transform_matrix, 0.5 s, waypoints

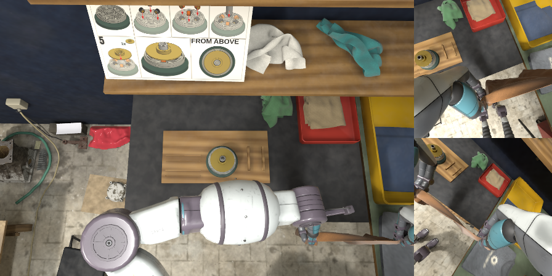R 501 -181 326, -50 -21 -84, 83 17 -53, 0, tips 19 55 153, 33 64 155, 5 65 155. L 456 61 267, -67 -40 -62, -63 -12 76, 0, tips 22 -49 151, 31 -67 154, 6 -64 153. Base. Camera 458 383 1209, 25 5 -97, 19 -98 0
right matrix: -0.249 0.830 -0.499 0.501 0.965 0.166 -0.205 -0.181 -0.088 -0.532 -0.842 0.326; gripper: 0.000; thumb: 0.019 0.055 0.153; index: 0.033 0.064 0.155; middle: 0.005 0.065 0.155
left matrix: 0.380 -0.633 -0.675 0.456 -0.909 -0.123 -0.397 0.061 0.168 0.765 -0.622 0.267; gripper: 0.000; thumb: 0.022 -0.049 0.151; index: 0.031 -0.067 0.154; middle: 0.006 -0.064 0.153
base: 0.000 0.000 0.000

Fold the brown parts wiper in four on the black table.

right matrix: -0.249 0.830 -0.499 0.501 0.965 0.166 -0.205 -0.181 -0.087 -0.532 -0.842 0.310; thumb: 0.023 0.078 0.144; index: 0.029 0.047 0.148; middle: 0.007 0.057 0.151
left matrix: 0.381 -0.632 -0.675 0.456 -0.909 -0.123 -0.398 0.061 0.169 0.765 -0.622 0.250; thumb: 0.024 -0.065 0.146; index: 0.030 -0.055 0.149; middle: 0.006 -0.061 0.151
